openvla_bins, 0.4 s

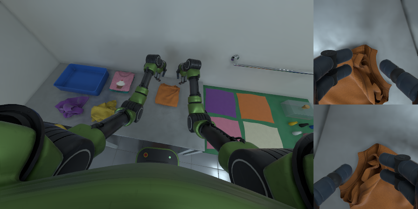R 188 -202 886, -2 42 91, 37 85 -38, 34, tips 0 -26 145, 12 25 147, -12 25 146. L 35 -226 899, 4 43 90, 67 -68 29, 35, tips 0 27 145, 12 -25 147, -12 -25 147. Base. Head 5 62. Camera 784, 0 -47 -88

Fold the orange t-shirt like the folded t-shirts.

132 140 121 130 122 117 85 128 126 128 128 131 128 128 130 127 128 129 126 128 130 140 85 128 130 128 128 125 128 128 125 128 128 128 128 128 128
